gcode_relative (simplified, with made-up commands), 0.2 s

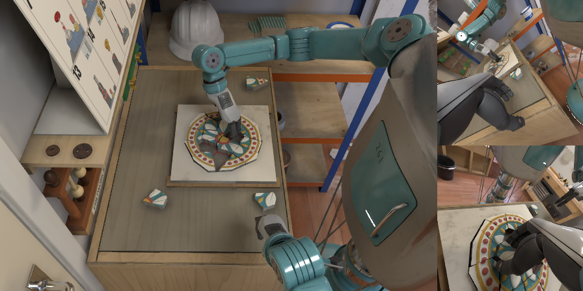R 425 -312 46, 4 -19 -98, -47 86 -19, 41, tips 16 17 125, 21 72 125, 4 74 126. L 349 83 87, 0 0 -100, -19 98 0, 50, tips 15 -14 125, 21 -79 126, 4 -79 125. Base. Camera 479 389 842, -3 -62 -79, -100 3 1

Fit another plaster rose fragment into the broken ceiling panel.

T1 G91 G1 X0.2 Y-1.0 Z5.2 A0.0 B0.0 C0.0 S44.6
T1 M100 (thumb) -0.1 -2.1 0.1
T1 M100 (index) 0.0 2.3 0.2
T1 M100 (middle) 0.0 2.4 0.2
T2 G91 G1 X0.0 Y0.0 Z0.0 A0.0 B0.0 C0.0 S50.1
